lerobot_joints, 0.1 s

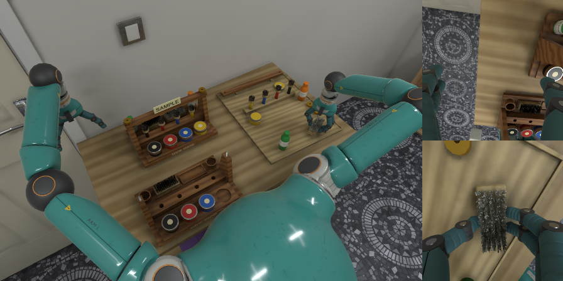R joints 83 131 -83 110 -68 62 -23, 312 -578 36, 0 -1 -100, -95 -31 0, 31, tips 0 -24 145, 12 24 146, -12 24 146. L joints 130 54 -76 51 -81 107 -63, 645 238 225, 0 0 -100, 0 -100 0, 126, tips 0 75 145, 12 -74 147, -12 -74 147. Torso joints 365. Base. Camera -68 218 924, 51 -35 -79, -58 -82 -1
{"right_j1.pos": 82.9, "right_j2.pos": 131.5, "right_j3.pos": -83.3, "right_j4.pos": 109.8, "right_j5.pos": -68.4, "right_j6.pos": 62.4, "right_j7.pos": -22.8, "right_grip.pos": 25, "right_thumb_x.pos": 0.0, "right_thumb_y.pos": -24.1, "right_thumb_z.pos": 145.0, "right_index_x.pos": 11.5, "right_index_y.pos": 24.1, "right_index_z.pos": 146.5, "right_middle_x.pos": -11.5, "right_middle_y.pos": 23.9, "right_middle_z.pos": 146.4, "left_j1.pos": 129.7, "left_j2.pos": 53.9, "left_j3.pos": -76.2, "left_j4.pos": 50.5, "left_j5.pos": -80.7, "left_j6.pos": 106.6, "left_j7.pos": -63.0, "left_grip.pos": 100, "left_thumb_x.pos": 0.0, "left_thumb_y.pos": 75.1, "left_thumb_z.pos": 145.4, "left_index_x.pos": 11.5, "left_index_y.pos": -74.1, "left_index_z.pos": 146.5, "left_middle_x.pos": -11.5, "left_middle_y.pos": -74.1, "left_middle_z.pos": 146.5, "t1.pos": 365.2, "forward.pos": 0.0, "left.pos": 0.0, "turn_left.pos": 0.0}

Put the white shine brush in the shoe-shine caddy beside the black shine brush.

{"right_j1.pos": 84.1, "right_j2.pos": 132.7, "right_j3.pos": -79.0, "right_j4.pos": 110.3, "right_j5.pos": -67.5, "right_j6.pos": 67.6, "right_j7.pos": -21.2, "right_grip.pos": 13, "right_thumb_x.pos": 0.0, "right_thumb_y.pos": -12.2, "right_thumb_z.pos": 141.1, "right_index_x.pos": 11.5, "right_index_y.pos": 14.1, "right_index_z.pos": 143.4, "right_middle_x.pos": -11.5, "right_middle_y.pos": 14.3, "right_middle_z.pos": 143.9, "left_j1.pos": 129.8, "left_j2.pos": 53.9, "left_j3.pos": -76.2, "left_j4.pos": 50.5, "left_j5.pos": -80.8, "left_j6.pos": 106.6, "left_j7.pos": -63.0, "left_grip.pos": 100, "left_thumb_x.pos": 0.0, "left_thumb_y.pos": 75.1, "left_thumb_z.pos": 145.4, "left_index_x.pos": 11.5, "left_index_y.pos": -74.1, "left_index_z.pos": 146.5, "left_middle_x.pos": -11.5, "left_middle_y.pos": -74.1, "left_middle_z.pos": 146.5, "t1.pos": 364.7, "forward.pos": 0.0, "left.pos": 0.0, "turn_left.pos": 0.0}
